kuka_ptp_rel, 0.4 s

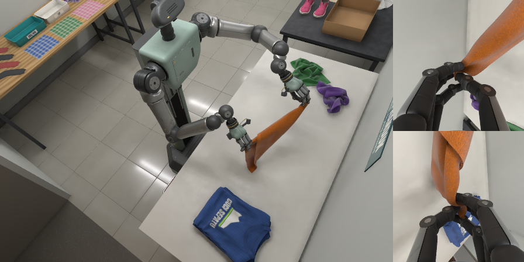R joints 17 12 -20 117 -35 -99 70, 586 -162 1030, 59 -17 -79, 76 -22 61, 2, tips 0 -6 143, 23 -2 144, 0 14 147, -23 -10 141. L joints 66 36 -53 94 -66 -47 111, 745 166 1155, 75 -9 -66, -65 7 -75, 0, tips 0 3 143, 23 1 142, 0 -15 149, -23 8 141. Torso joints 849. Base. Camera 873 -751 2266, -39 37 -84, 82 56 -14

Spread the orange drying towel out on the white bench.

R: PTP_REL {A1 3.92, A2 -0.87, A3 5.56, A4 -2.01, A5 -1.11, A6 3.03, A7 -7.63}
R: GRIP(0.0)
L: PTP_REL {A1 0.09, A2 -1.20, A3 0.07, A4 0.09, A5 -2.92, A6 -1.77, A7 3.93}
L: GRIP(0.0)
